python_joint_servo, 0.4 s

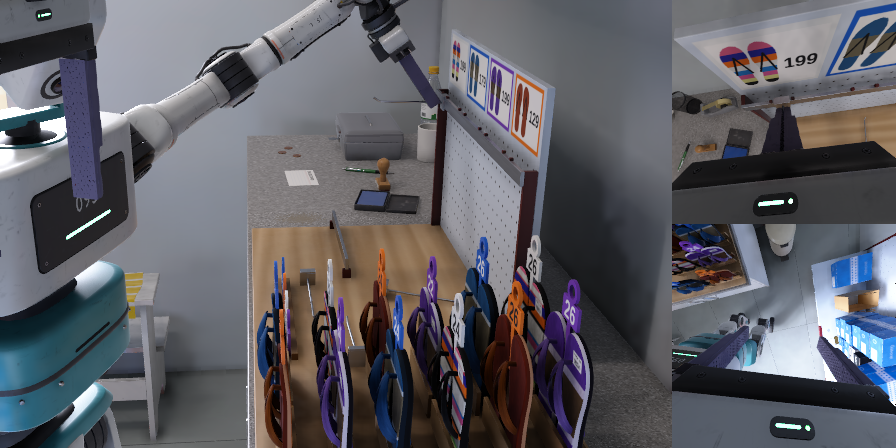R joints -2 140 39 86 -35 115 -151, 311 -312 1345, 0 0 -100, 0 -100 0, 128. L joints 136 78 -99 47 -101 88 -13, 444 766 1216, 53 22 -82, 37 -93 -1, 3. Torso joints 392. Base. Camera 702 -836 1572, -25 90 -36, 96 28 1
right.servo_j([-0.037, 2.444, 0.683, 1.507, -0.614, 2.009, -2.632])
right.gripper.move(0.128)
left.servo_j([2.370, 1.357, -1.735, 0.825, -1.762, 1.529, -0.233])
left.gripper.move(0.003)
torso.move(0.392)
base.move(0.000, 0.000, 0.000)

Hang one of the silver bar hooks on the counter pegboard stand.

left.servo_j([2.367, 1.353, -1.737, 0.820, -1.761, 1.532, -0.235])
left.gripper.move(0.019)
